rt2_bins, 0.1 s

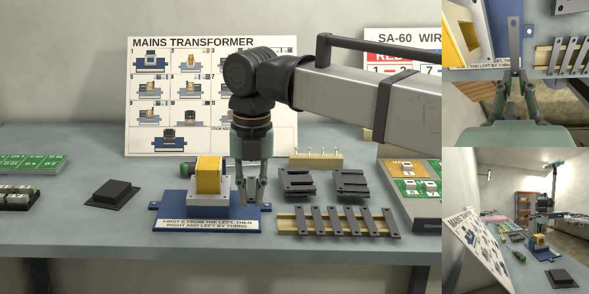R 562 -459 73, 0 0 -100, -100 0 0, 15. Base. Camera 566 285 505, 6 -91 -41, -100 -6 -2

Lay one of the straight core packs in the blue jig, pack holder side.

0 133 126 126 128 128 128 255 128 128 128
